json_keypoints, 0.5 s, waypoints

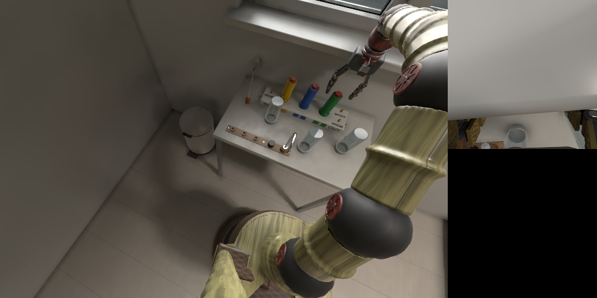R 713 -87 900, 0 0 -100, -18 -98 0, 82. Base. Camera 37 209 1500, 41 13 -90, 31 -95 0
{"arm": {"points": [713.2, -87.4, 1019.7, 721.8, -37.4, 899.7, 703.6, -137.3, 899.7]}, "base": [0.0, 0.0, 0.000]}

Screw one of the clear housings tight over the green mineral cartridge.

{"arm": {"points": [637.6, -135.4, 1050.3, 639.6, -84.7, 930.3, 635.6, -186.1, 930.3]}}
